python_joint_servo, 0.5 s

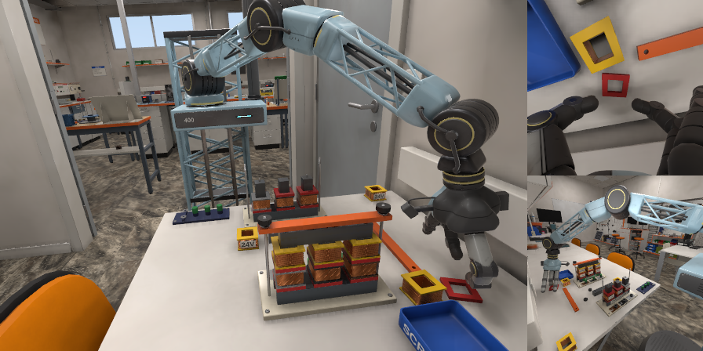R joints -29 72 12 52 -6 49 -126, 821 541 58, 5 17 -98, -95 32 0, 53, tips 0 -39 161, 30 124 157, 0 37 164, -30 123 158. Torso joints 535. Camera 1231 133 430, -94 7 -34, 9 99 -6
arm.servo_j([-0.497, 1.260, 0.208, 0.907, -0.109, 0.847, -2.200])
arm.gripper.move(0.053)
arm.move_thumb(0.000, -0.039, 0.161)
arm.move_index(0.030, 0.124, 0.157)
arm.move_middle(0.000, 0.037, 0.164)
arm.move_ring(-0.030, 0.123, 0.158)
torso.move(0.535)

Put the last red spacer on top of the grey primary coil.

arm.servo_j([-0.498, 1.282, 0.208, 0.896, -0.110, 0.832, -2.197])
arm.move_thumb(0.000, -0.039, 0.162)
arm.move_index(0.030, 0.125, 0.157)
arm.move_ring(-0.030, 0.125, 0.157)
